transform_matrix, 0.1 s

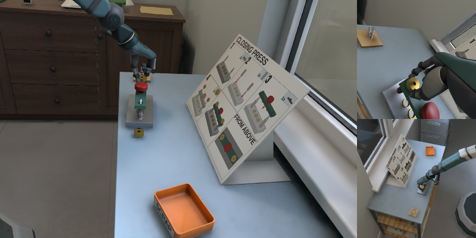R 696 -3 97, 0 0 -100, 100 -3 0, 10, tips 3 27 124, 26 59 126, 6 45 70. Camera 287 -837 502, 49 71 -51, 85 -51 10
matrix: 0.029 1.000 0.000 0.696 1.000 -0.029 -0.001 -0.003 -0.001 0.000 -1.000 0.097; gripper: 0.010; thumb: 0.003 0.027 0.124; index: 0.026 0.059 0.126; middle: 0.006 0.045 0.070

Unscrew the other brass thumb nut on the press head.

matrix: 0.029 1.000 -0.001 0.696 1.000 -0.029 -0.001 -0.004 -0.001 -0.001 -1.000 0.096; gripper: 0.000; thumb: 0.000 0.029 0.124; index: 0.030 0.057 0.126
